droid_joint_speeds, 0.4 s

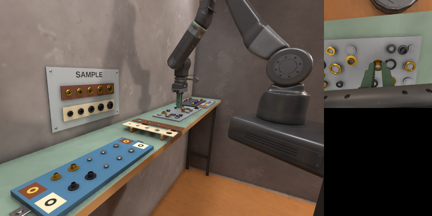R joints -20 47 95 -1 37 -11, 521 93 63, 1 -1 -100, -52 85 -1, 14. Torso joints 494. Base. Camera -217 654 244, 83 -51 -22, -51 -86 5

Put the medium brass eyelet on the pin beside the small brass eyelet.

[-0.60, -0.07, 0.18, 0.00, -0.11, 0.60, 1.00, 0.000, 0.000, 0.000, 0.000]
